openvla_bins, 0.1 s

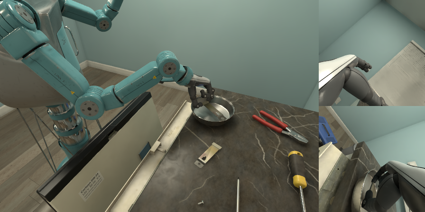R 171 -4 717, 35 90 27, 80 -44 41, 14, tips 17 27 106, 17 66 108, 6 45 63. L -12 -613 831, 28 51 -81, -95 28 -15, 96, tips 15 12 123, 21 -106 124, 4 -106 125. Camera 546, -4 -78 -62

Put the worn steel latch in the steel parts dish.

128 129 129 128 128 128 0 128 128 128 128 128 128 128 128 128 128 128 128 128 128 128 255 128 128 128 128 128 128 128 128 128
